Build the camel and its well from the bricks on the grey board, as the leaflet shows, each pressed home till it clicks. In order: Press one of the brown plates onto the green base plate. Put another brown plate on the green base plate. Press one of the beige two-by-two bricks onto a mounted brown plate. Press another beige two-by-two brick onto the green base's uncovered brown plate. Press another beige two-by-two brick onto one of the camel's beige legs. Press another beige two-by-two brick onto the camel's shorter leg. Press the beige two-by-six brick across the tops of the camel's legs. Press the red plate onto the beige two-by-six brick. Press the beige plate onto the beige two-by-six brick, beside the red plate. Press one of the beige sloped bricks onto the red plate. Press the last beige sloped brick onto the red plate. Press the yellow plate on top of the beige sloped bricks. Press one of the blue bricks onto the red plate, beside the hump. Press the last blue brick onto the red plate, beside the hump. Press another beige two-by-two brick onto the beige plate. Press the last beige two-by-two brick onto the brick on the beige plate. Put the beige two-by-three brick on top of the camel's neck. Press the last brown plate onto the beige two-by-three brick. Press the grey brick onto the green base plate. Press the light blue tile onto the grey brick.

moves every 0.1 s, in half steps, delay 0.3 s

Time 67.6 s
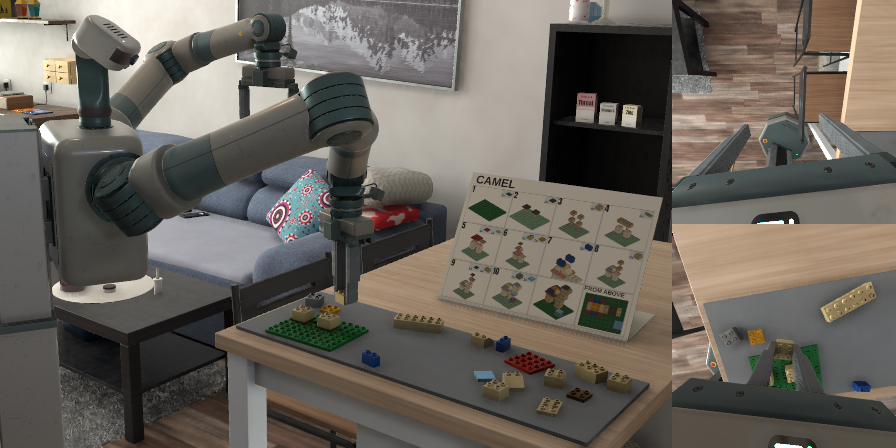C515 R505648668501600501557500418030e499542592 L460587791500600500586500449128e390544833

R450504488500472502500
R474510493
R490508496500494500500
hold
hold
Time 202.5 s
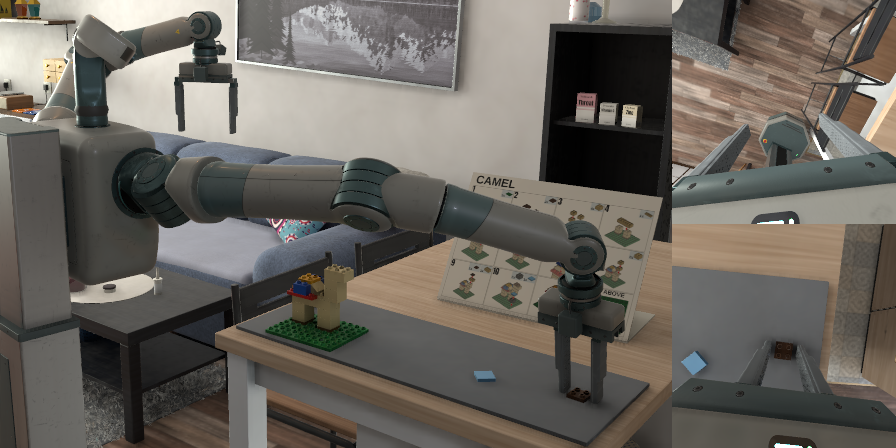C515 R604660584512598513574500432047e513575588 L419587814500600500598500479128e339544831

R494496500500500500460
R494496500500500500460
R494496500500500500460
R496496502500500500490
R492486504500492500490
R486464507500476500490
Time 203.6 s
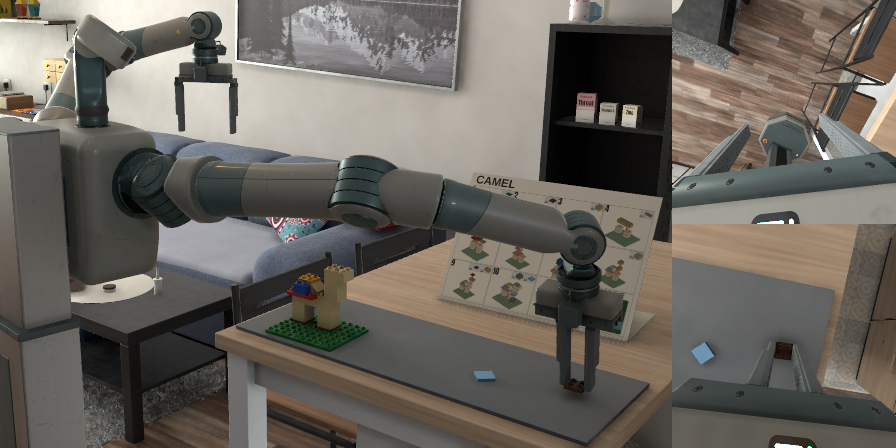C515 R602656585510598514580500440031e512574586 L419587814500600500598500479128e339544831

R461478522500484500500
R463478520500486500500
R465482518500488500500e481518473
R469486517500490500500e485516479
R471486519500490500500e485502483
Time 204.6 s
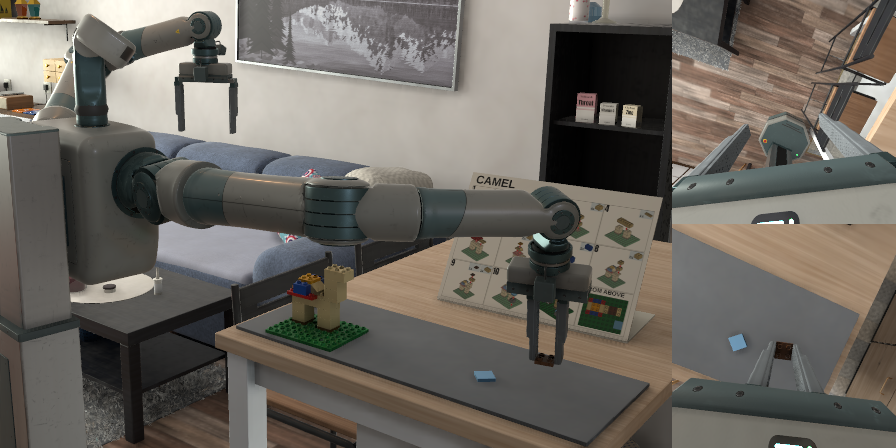C515 R590648594507598516592499460031e501578572 L419587814500600500598500479128e339544831

R473490515500492500500e490472496
R471488517502490500500e490472496
R449480532502480500500
R418470552500468500500
R389460567500460500500e449428476
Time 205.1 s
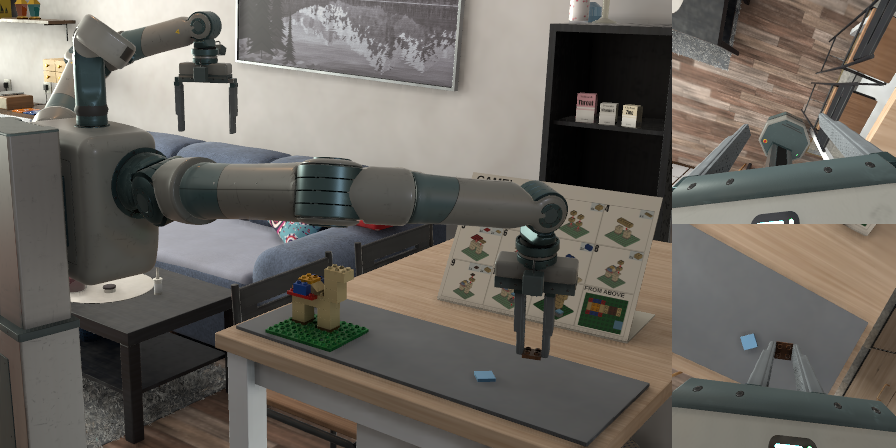C515 R585646597506599516594500466031e498570570 L419587814500600500598500479128e339544831

R375456577500454502500e445438474
R372456578502452502500
R374456579502450502500
R376458579502450502500
R376456581500452502500
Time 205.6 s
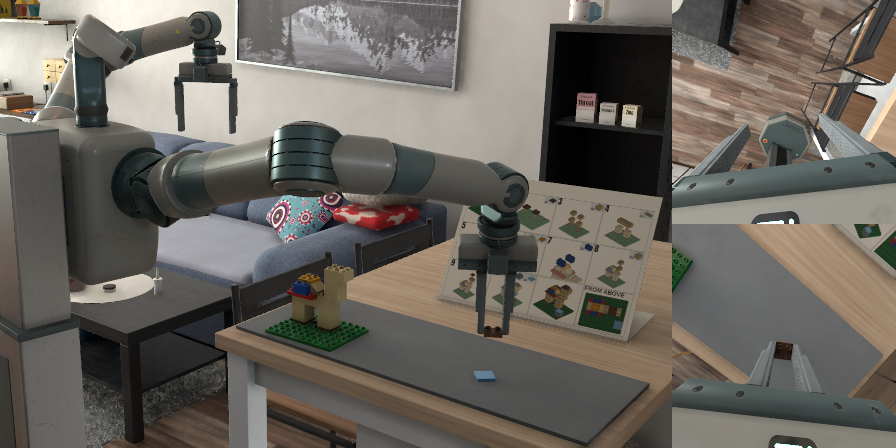C515 R567640608503599516599499489031e489557566 L419587814500600500598500479128e339544831

R374456581500452502500
R374454581500452502500
R374454579502450502500
R376454579502450502500
R376456579502450502500
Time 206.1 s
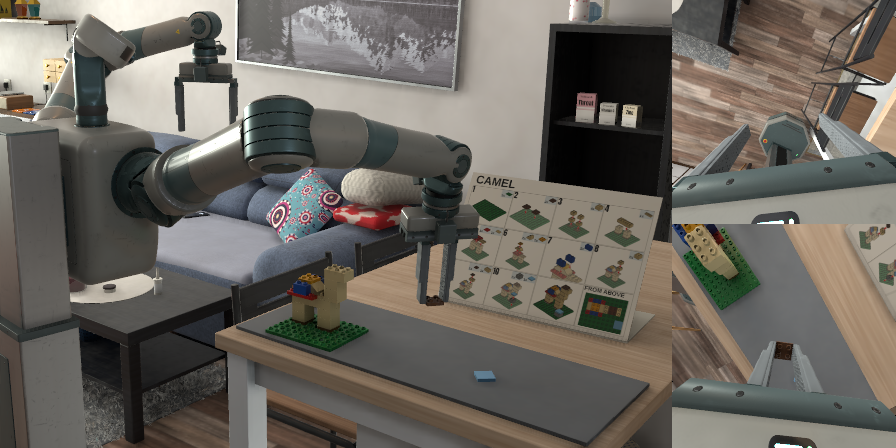C515 R543632625497599516597499523031e479548563 L419587814500600500598500479128e339544831

R376456579500450502500
R379460577500450502500
R385466575500450502500e525504513
R401484564502450502500
R422502549502452502500
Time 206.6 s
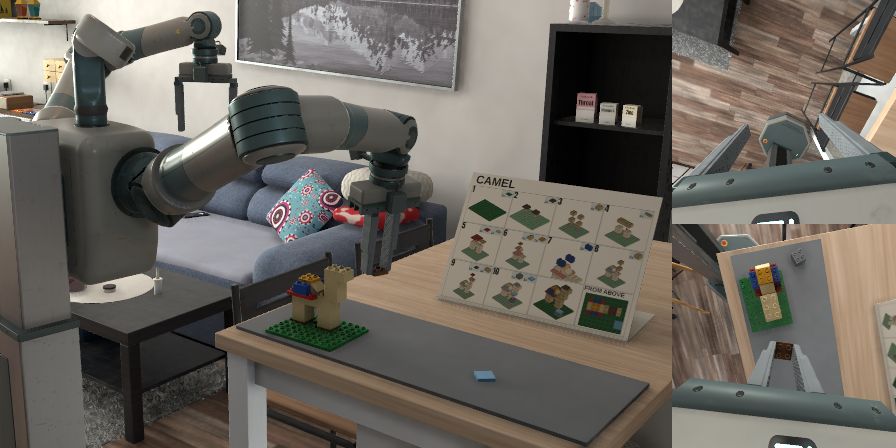C515 R518623641491599514583500555031e475544562 L419587814500600500598500479128e339544831

R451516530502464502500
R473518515
R490514506
hold
hold
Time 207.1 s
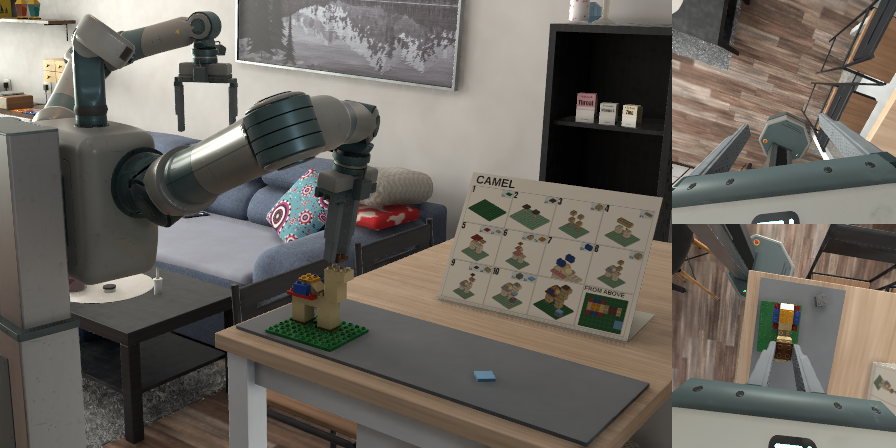C515 R501621652487599511563500578031e481547565 L419587814500600500598500479128e339544831

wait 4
R498500498
hold
hold
hold
R498500498
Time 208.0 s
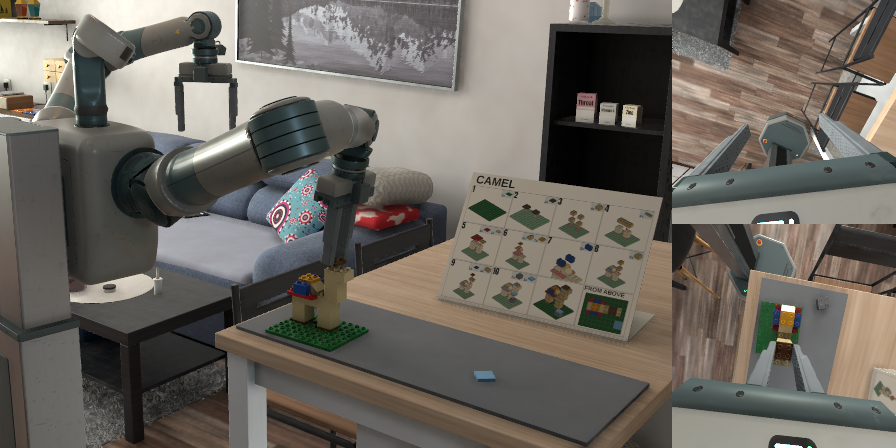C515 R501624652486598511560500580031e483548565 L419587814500600500598500479128e339544831

R498502498500498498500
R498506498
R498508500
R498512500500500500500
R498514500
R496518498
R496522496
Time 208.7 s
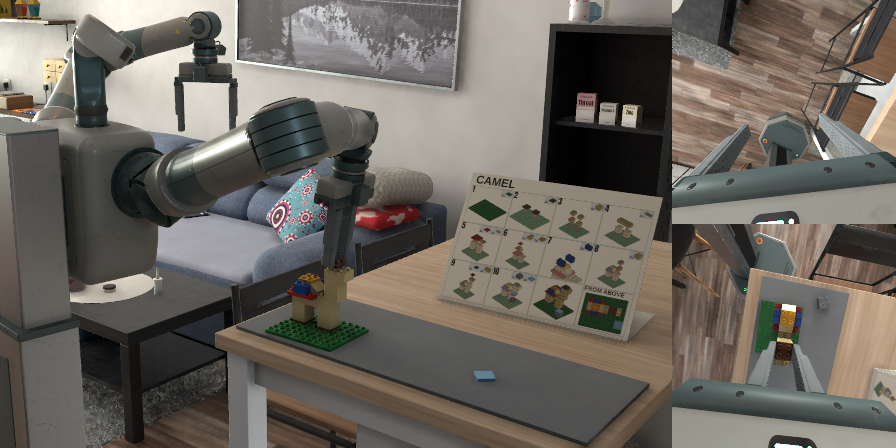C515 R501625652486599511560500580031e483549565 L419587814500600500598500479128e339544831

R496520496
R496516496
R496508498
R496500498
R496498498
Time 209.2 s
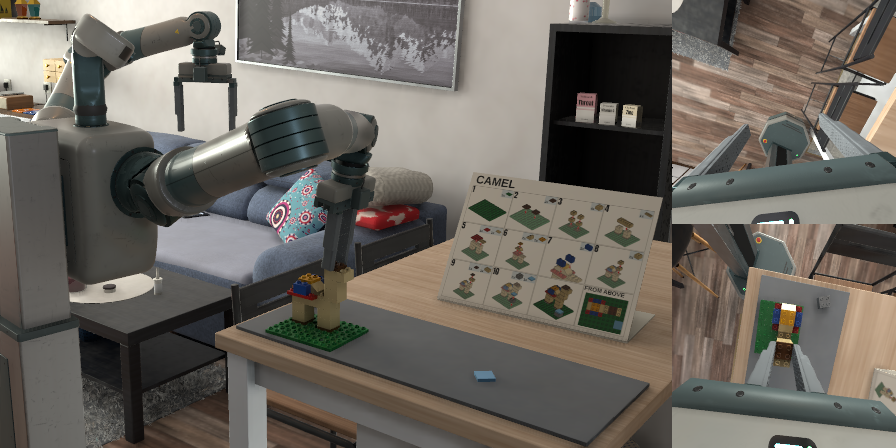C515 R501626652487598511560499580031e483549565 L419587814500600499598500479128e339544831

hold
hold
hold
hold
hold
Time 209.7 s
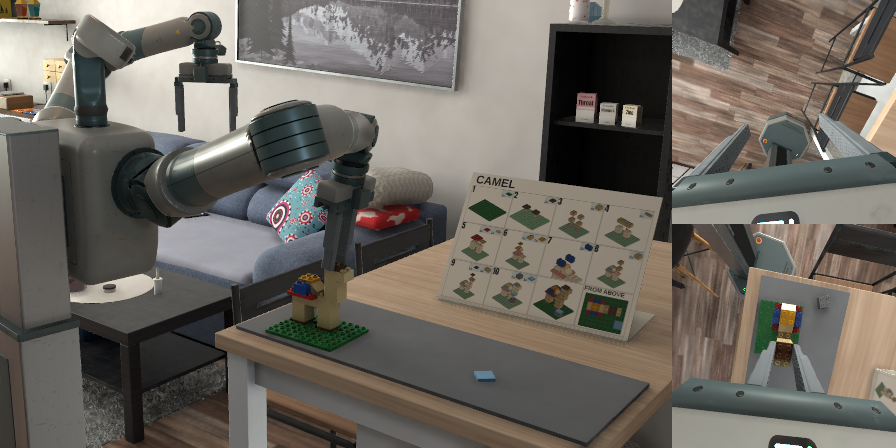C515 R501626652486598511560500580031e483550565 L419587814500600500598500479128e339544831

R498498500500500500516
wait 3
R494498502
R471500517
R446502534
R442504547500496500500e549522530
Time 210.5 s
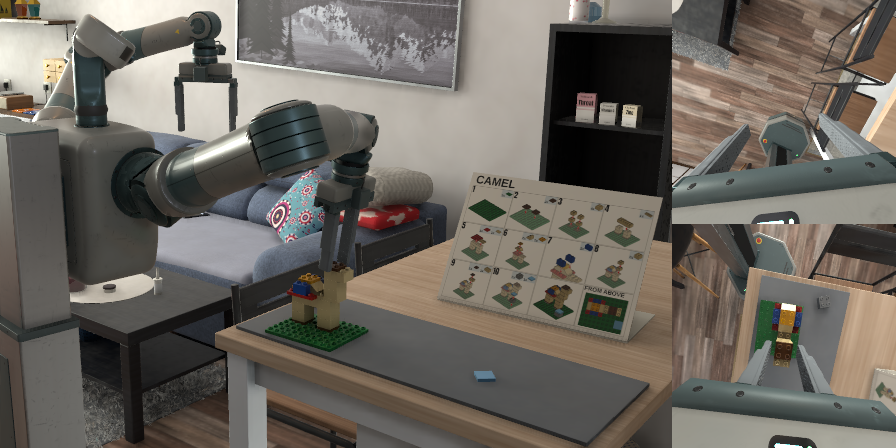C515 R501626652486598511560500580047e483550565 L419587814500600500598500479128e339544831

R451504556500492500500
R461504558500488500500e556490556
R467504561500488500500e539442568
R467506569500486500500e534414586
R469506579502486502500e535406606
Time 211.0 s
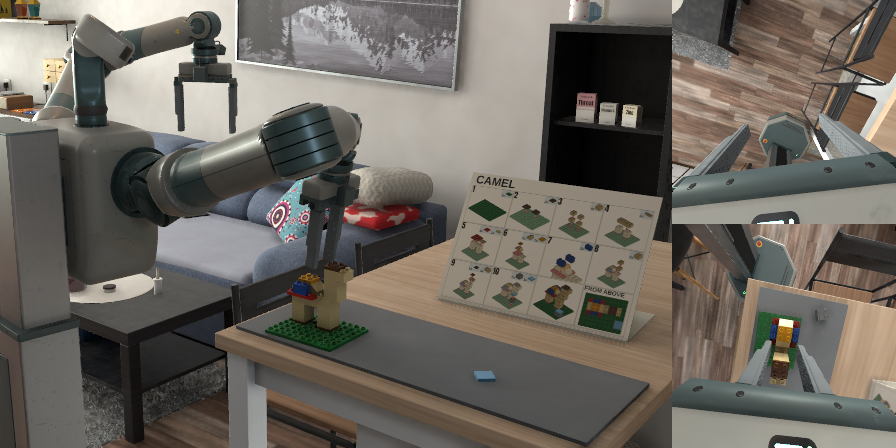C515 R493626659486599510559500581047e489552569 L419587814500600500598500479128e339544831

R470510587502484502500e539414620
R484526595502482502500
R504546602502478500500
R520576595502476500500
R527604575504474500500
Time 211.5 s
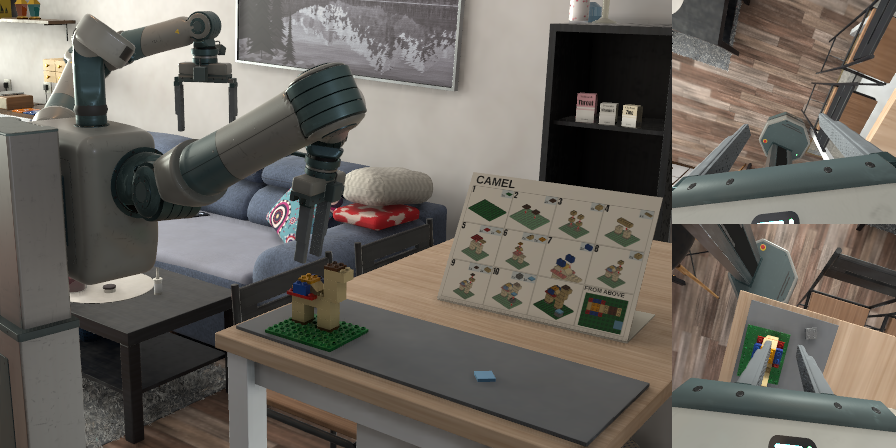C515 R487628673485599508551501586047e497536587 L419587814500600500598500479128e339544831

R522610549504478500500
R513600525
R506570508
hold
hold
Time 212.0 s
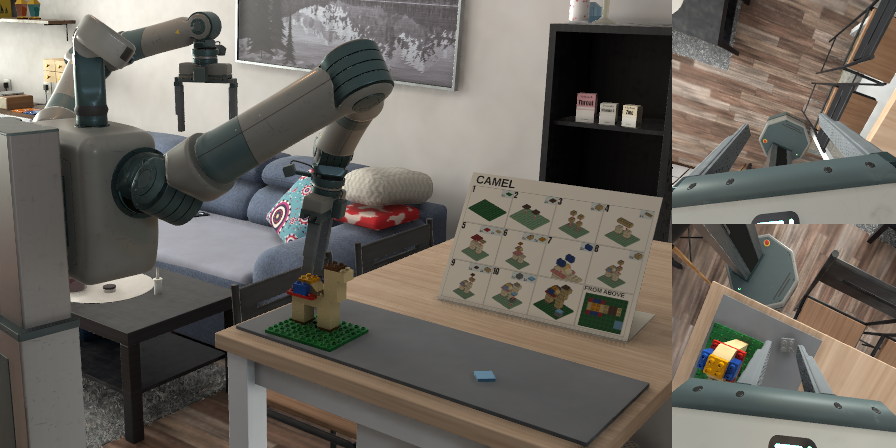C515 R489641690484599505538501593047e510532615 L419587815500600500598500479128e339544831

hold
hold
hold
R498500498
R498502498
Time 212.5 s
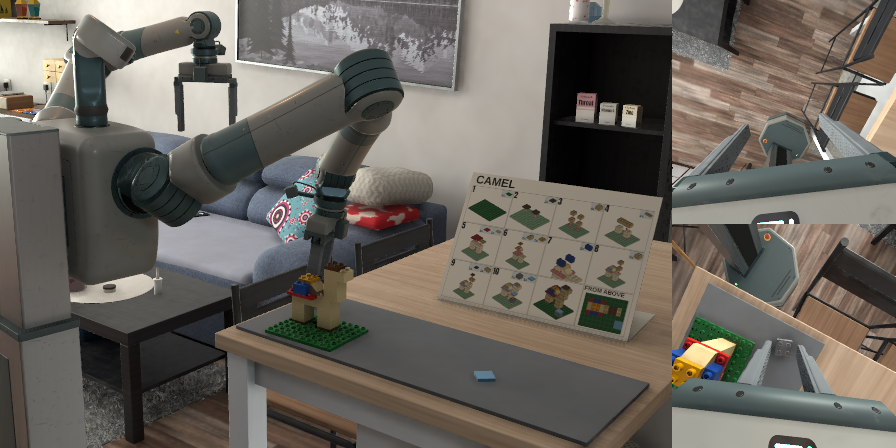C515 R491653692484598506534500594047e514535620 L419587814500600500598500479128e339544831

R498514498
R498526500
R498530500
R498526500
R498516498
hold
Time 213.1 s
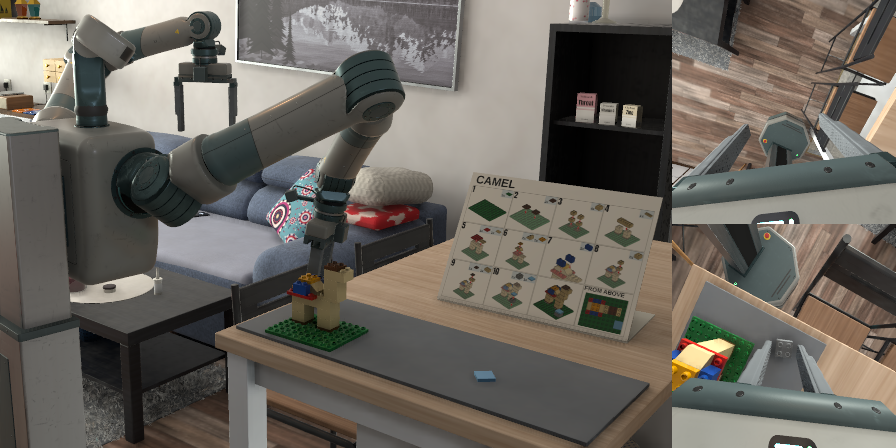C515 R491655692484598506534500594047e514536621 L419587814500600500598500479128e339544831

hold
hold
hold
R498498500500500500460
R498498500500500500460
R498498500500500500465
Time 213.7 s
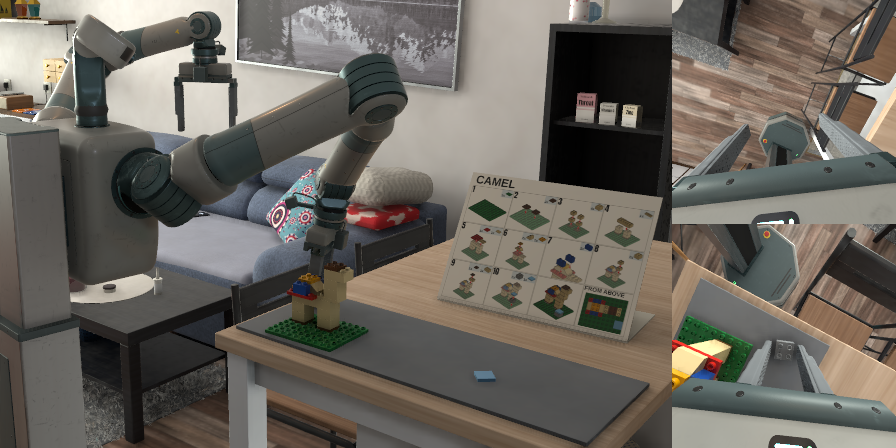C515 R491658692484598506534500594047e516538623 L419587814500600500598500479128e339544831

hold
R502496498
R512480497500504500500
R532466491500508500500
R567464483500510500500
R599470472500510500500
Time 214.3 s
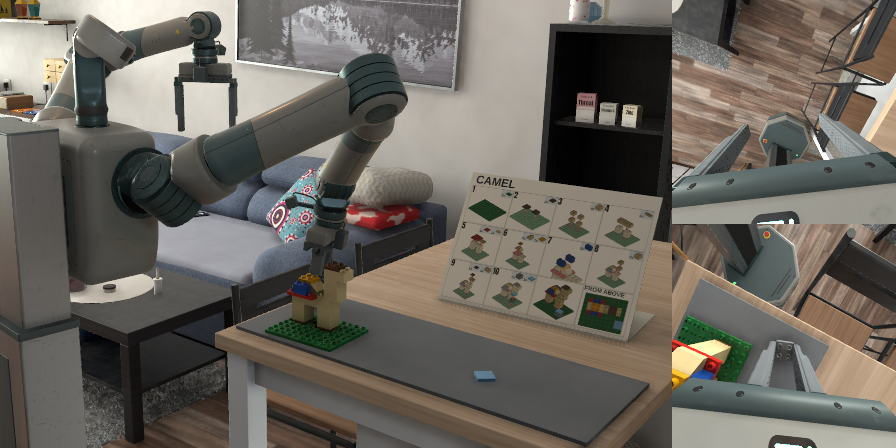C515 R491658692484598506534500594031e516538623 L419587814500600500598500479128e339544831

R622480461500512500500
R632488452500512500500
R631494438498512498500
R621496423498512498500
R596500400498512498500
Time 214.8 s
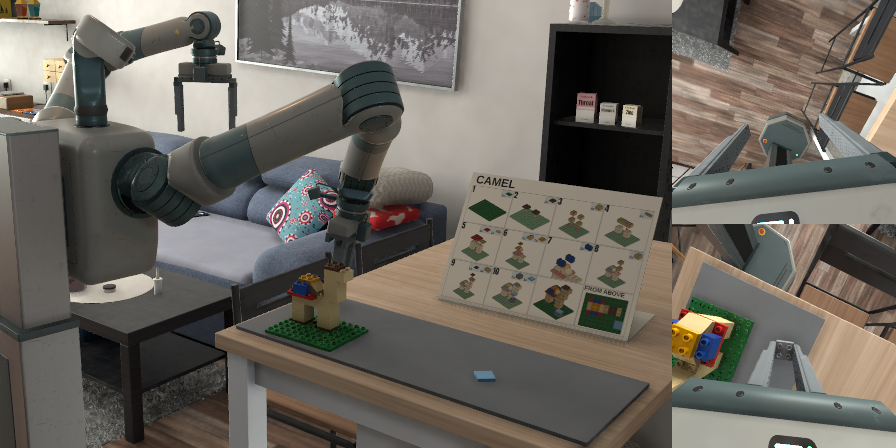C515 R505652688484598507540500592031e513541611 L419587814500600499598500479128e339544831

R563500385498512498500
R523502393498510498500e463574392
R492502412498508498500e462570406
R473502429498506498500e463550428
R463500436e458510444
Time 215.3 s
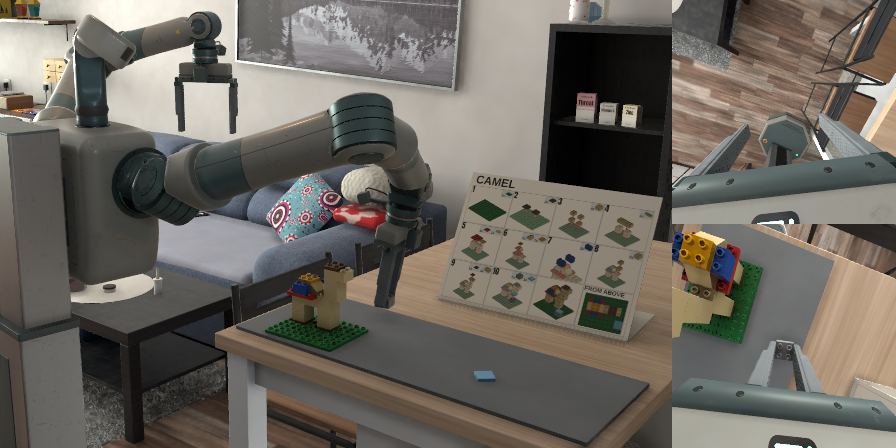C515 R528652672484598509547500588031e510552593 L419587814500600499598500479128e339544831

R449500438498506500500e452456464
R435498433498506500500e441418473
R425498429498508500500e433406475
R411498424498510500500e423410473
R401500422500512500500e415414472
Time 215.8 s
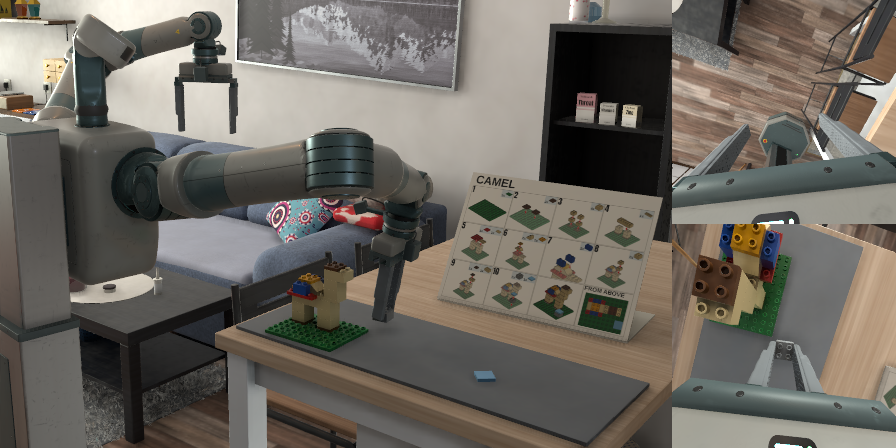C515 R524653656485598510551499586031e500559576 L419587814500600499598500479128e339544831

R405500432500512502500
R418500446500512502500
R447504468
R473510483
R490510494
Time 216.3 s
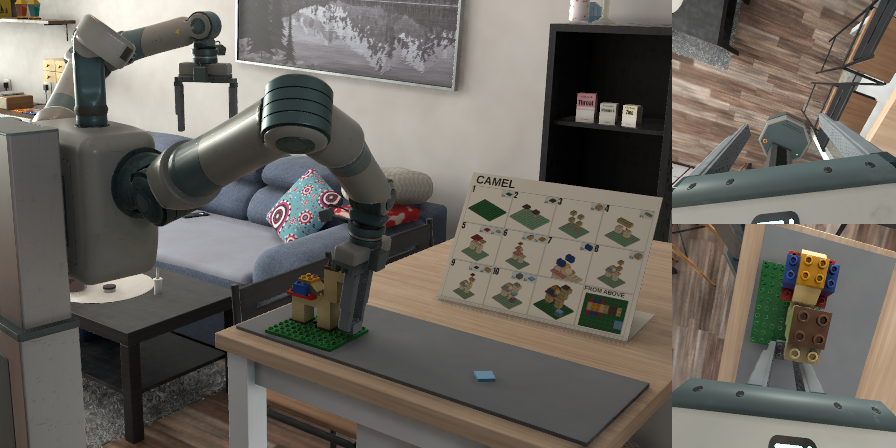C515 R507653641487599510557499582031e484540570 L419587814500600499598500479128e339544831

hold
hold
hold
hold
hold
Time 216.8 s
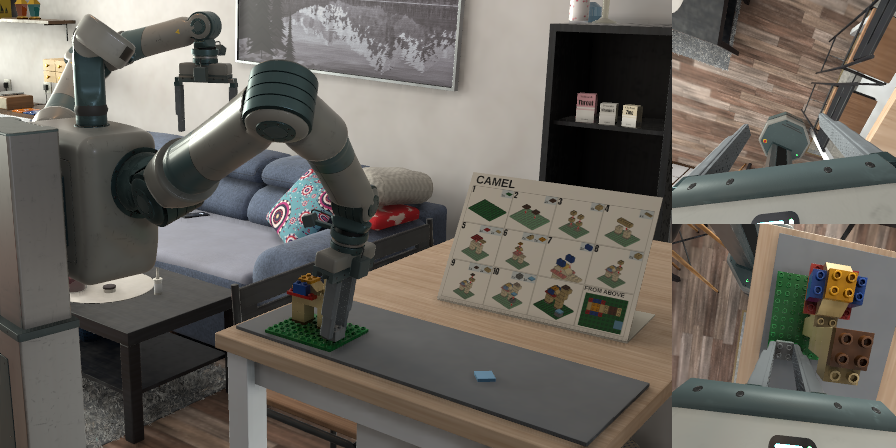C515 R500655637486598511560500580031e479537569 L419587814500600499598500479128e339544831

R498500500
R498502500
R498504500
R498508500
R498510500
R498514498
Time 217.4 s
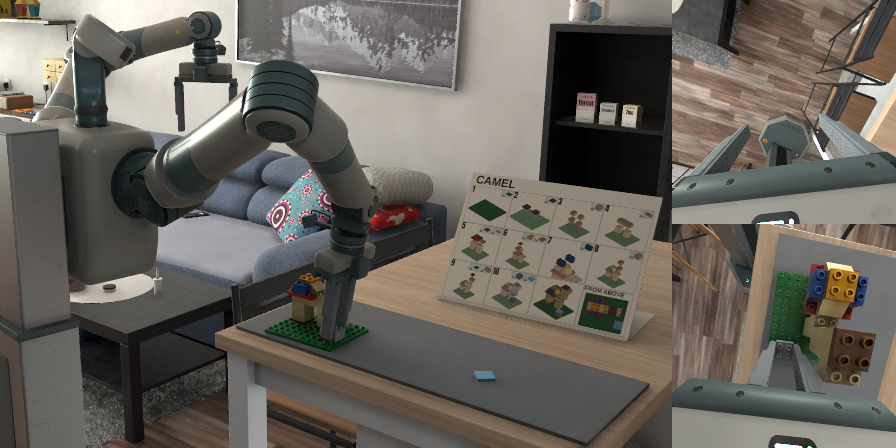C515 R500655637486598511560500580031e480537569 L419587814500600500598500479128e339544831

R496516498
R496522496
hold
hold
R496508498
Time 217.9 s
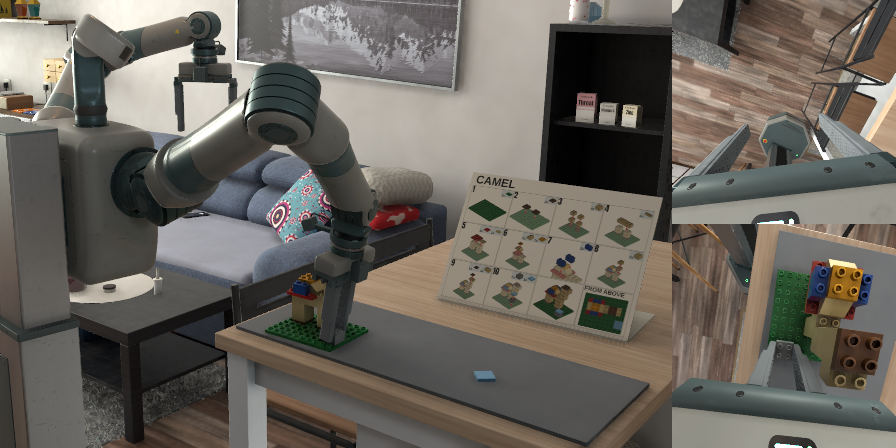C515 R500657637486598511560500580031e481538569 L419587814500600500598500479128e339544831

R498500498
hold
hold
hold
hold
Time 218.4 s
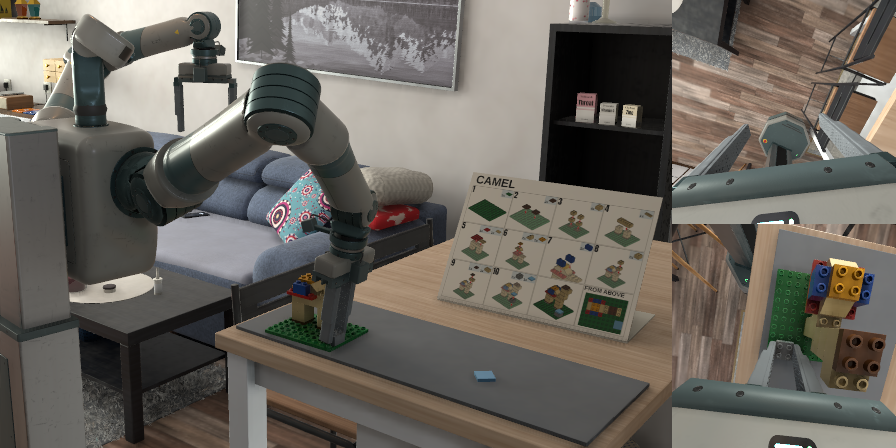C515 R500657637486598511560500580031e481538569 L419587815500600499598500479128e339544831

R496498498500500500516
hold
R498498500
R498498500
R500496500
R504478494
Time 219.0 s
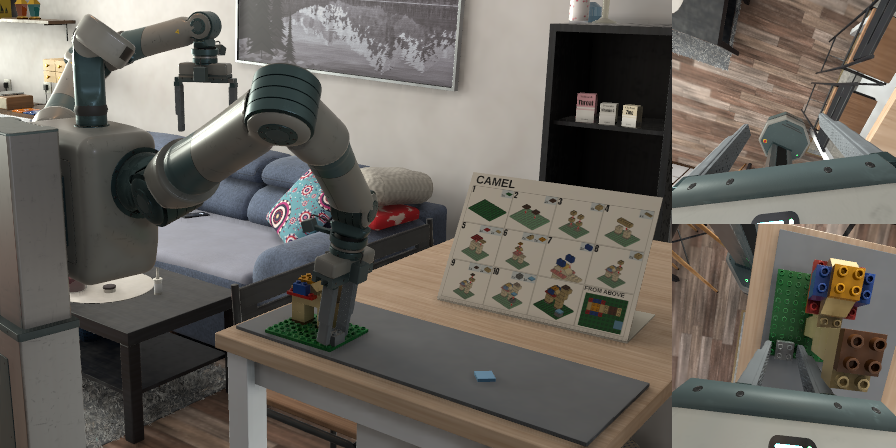C515 R500657637486598511560500580047e480538569 L419587814500600500598500479128e339544831

R517458489500502500500
R543448474500514500500
R570452459502528502500
R596468446502538502500
R613486439502542502500
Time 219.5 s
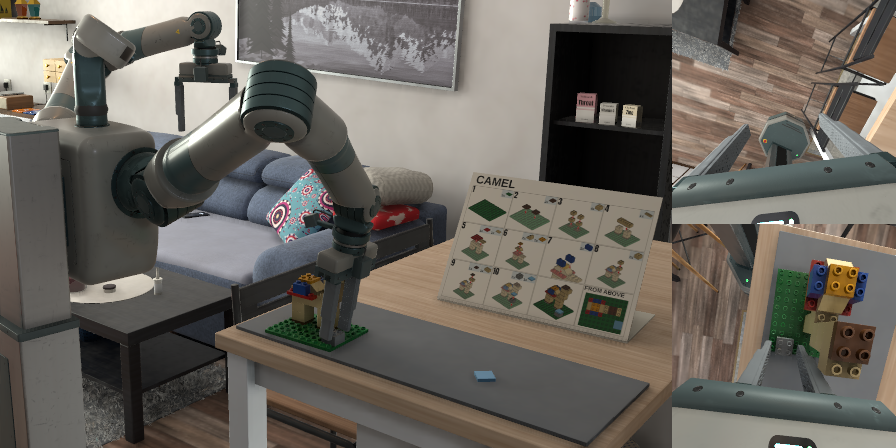C515 R501654637486598511560500580047e479537569 L419587814500600500598500479128e339544831

R621500437502544502500e518526497
R625506435504544502500e528532499
R625508435504544502500e532538499
R623508435504544500500
R623510435502544500500
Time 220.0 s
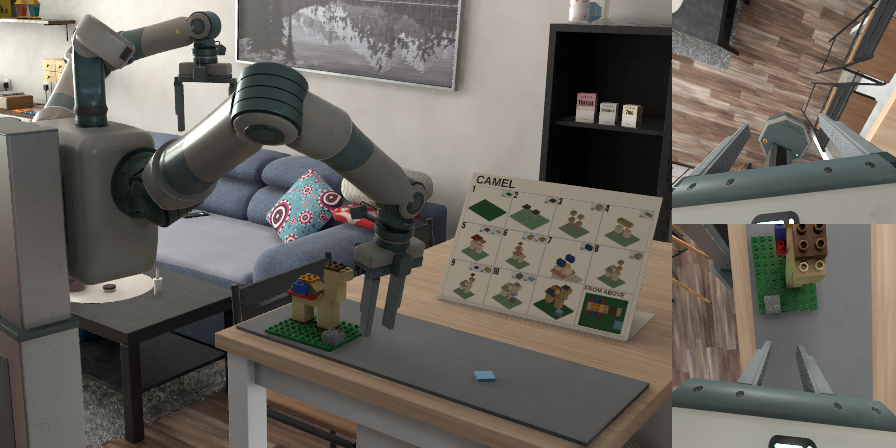C515 R523649625488598516580500560047e476537566 L419587814500600500598500479128e339544831

R623510435502544500500
R621510437502544500500
R615510441504544498500
R598508448502544498500
R578506459502540498500
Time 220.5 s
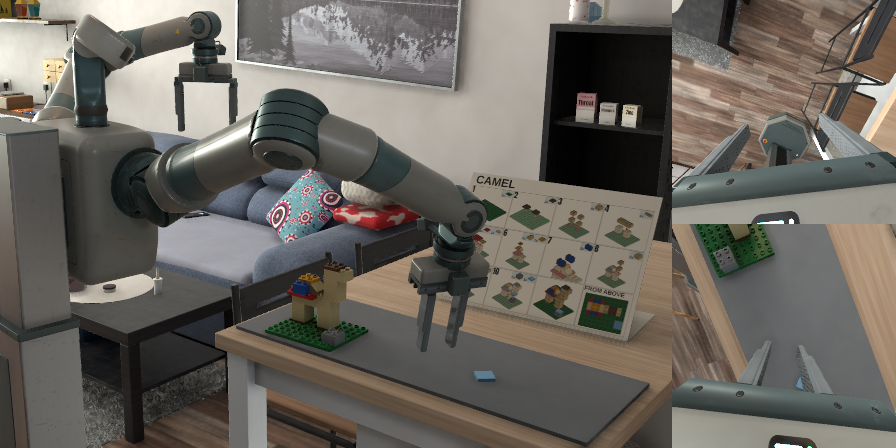C515 R549651612492597522594501533047e483546566 L419587814500600500598500479128e339544831

R547502474502530498500
hold
R506498496
hold
hold
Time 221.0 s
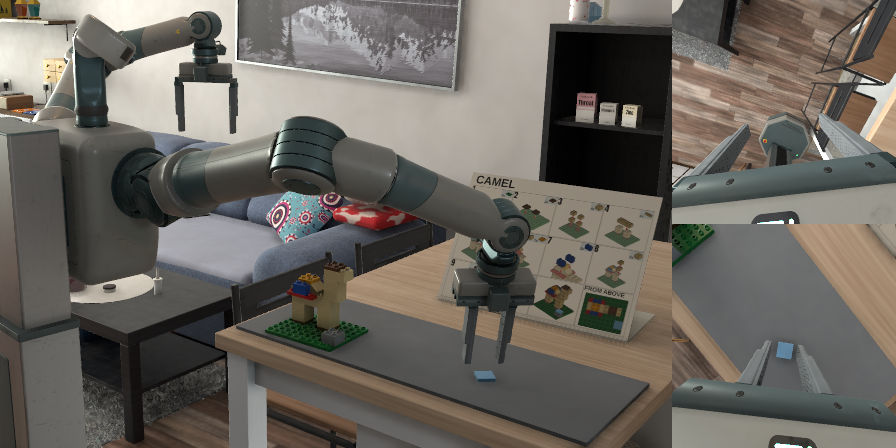C515 R566653603498597526600500506047e490556567 L419587814500600500598500479128e339544831

hold
hold
hold
R496496502
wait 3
R496514500
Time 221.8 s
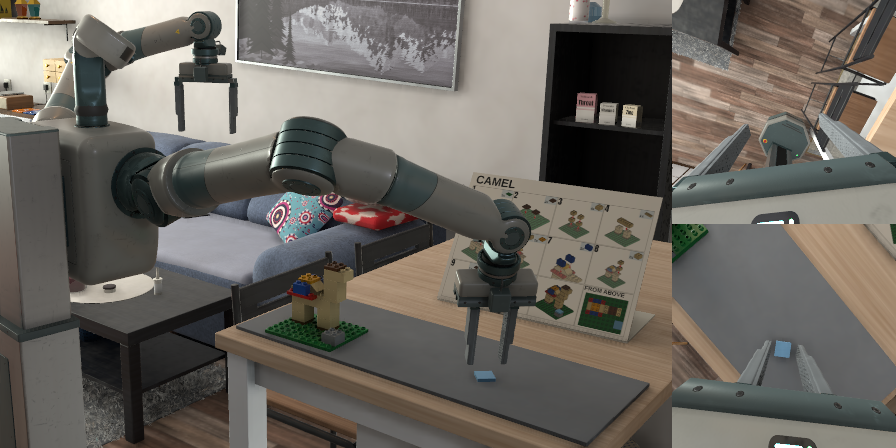C515 R567653603499597526600500505047e490556567 L419587814500600500598500479128e339544831

R496532502
R496538502
R498532502
R498518500
hold
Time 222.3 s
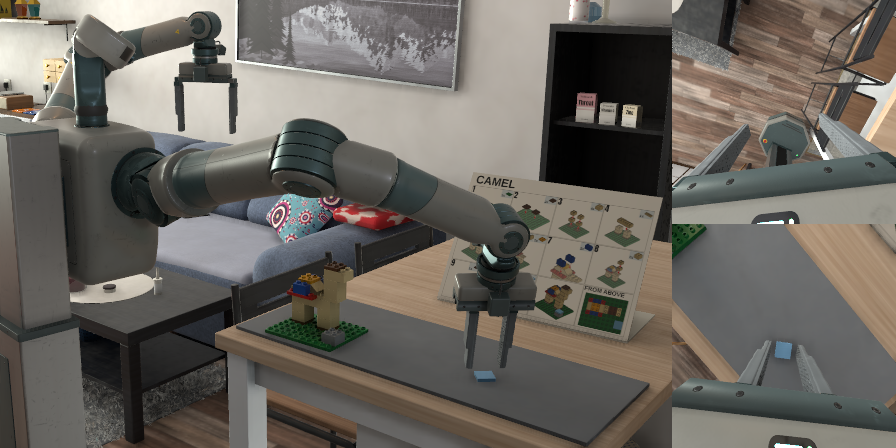C515 R567656603499597526600500505047e490557567 L419587814500600500598500479128e339544831

hold
hold
hold
R498498500500500500460
R498496500500500500460
R498496500500500500462
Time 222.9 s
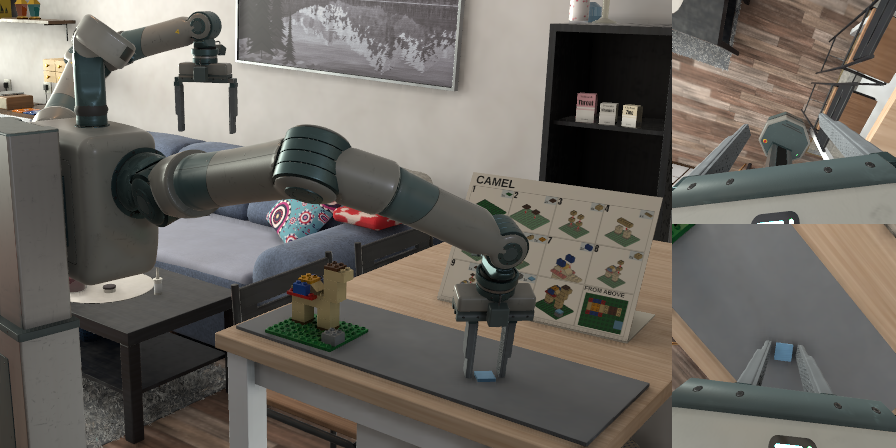C515 R567659603499597526600500505047e491559567 L419587814500600500598500479128e339544831

hold
R496494502500498500500
R488478505500488500500
R475462511498476500500
R447454524498466500500
R418458540500462500500
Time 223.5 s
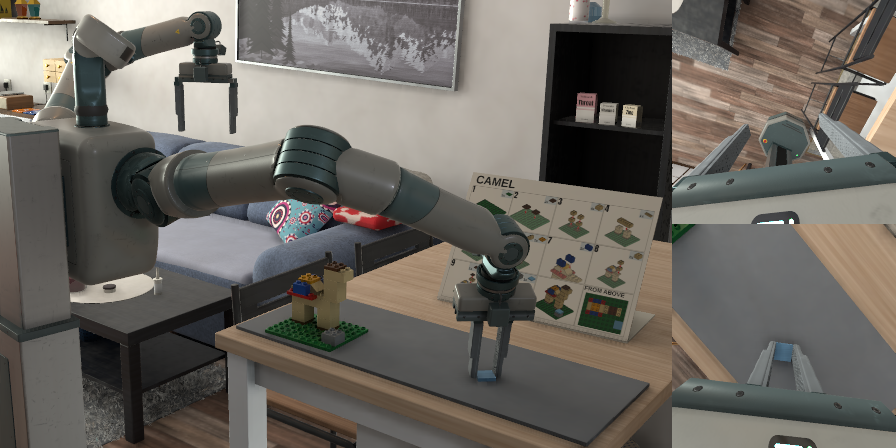C515 R567659603499597526600500505031e491559567 L419587814500600500598500479128e339544831

R392470553500462500500
R377480561502462502500
R371488564502462502500
R371490564502462502500
R371492564500462502500e470456501
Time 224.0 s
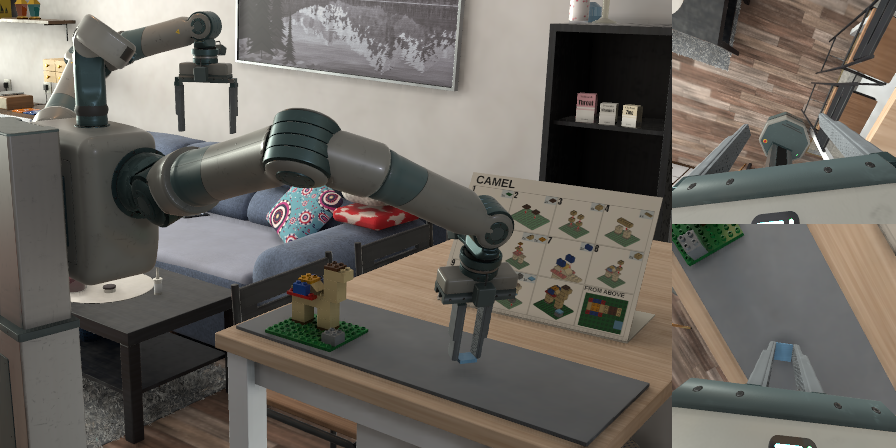C515 R556652609494597524597499526031e486552566 L419587814500600500598500479128e339544831

R371492566500462502500e474460503
R369492566500462502500e478464505
R369492566502462502500e482470505
R373492562502460502500
R381492557502460502500
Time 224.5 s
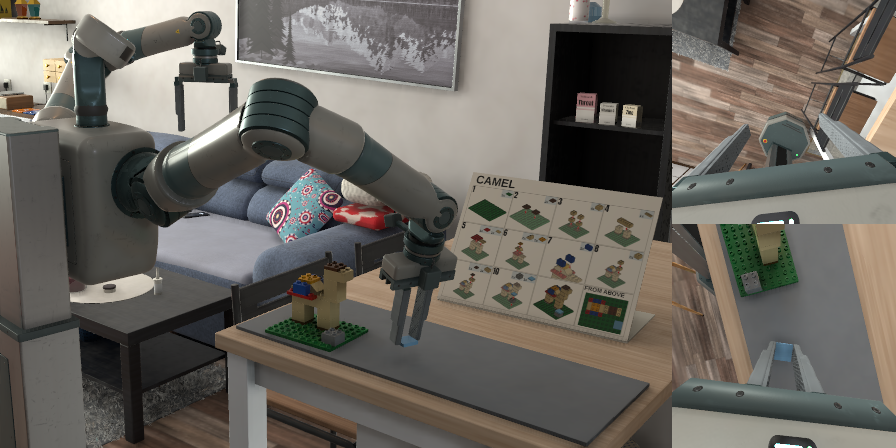C515 R530651622487597522586500551031e478542565 L419587814500600500598500479128e339544831

R398494550500462500500
R418496538500464500500
R447502524500474500500
R473508513
hold
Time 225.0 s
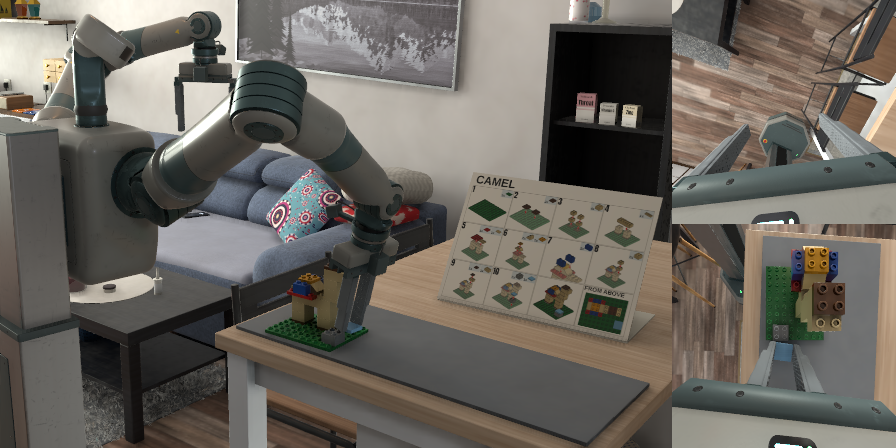C515 R506649635482597517569500572031e475536567 L419587814500600500598500479128e339544831

hold
hold
hold
hold
hold
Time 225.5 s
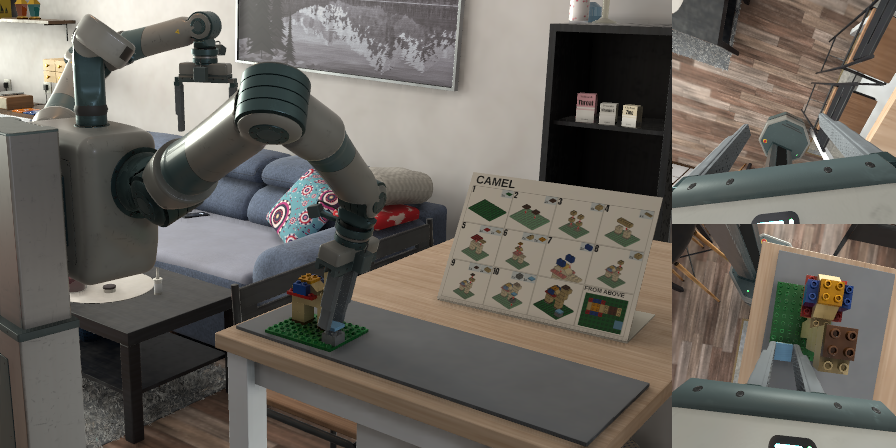C515 R499650638480597515560500580031e477537567 L419587814500600500598500479128e339544831

hold
R498500498
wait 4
R498500500
R498502500
R498504500
R498508498
R498510498
R498514498
R498516498
